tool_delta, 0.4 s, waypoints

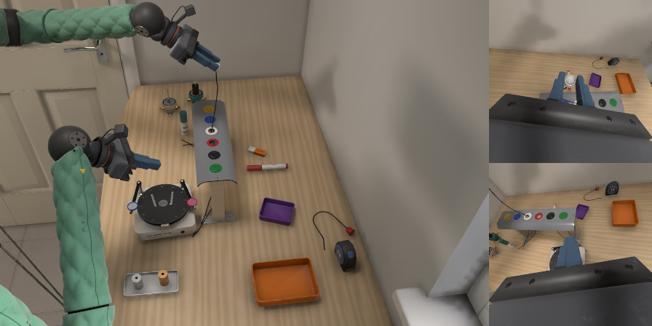R -209 796 787, 75 58 32, 39 1 -92, 0. L -75 709 1097, 81 58 -6, -8 0 -100, 21. Base. Camera 1078, 1 71 71, 100 -1 0

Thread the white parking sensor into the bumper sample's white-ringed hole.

R500500500 L487581506500500500479 B500500500
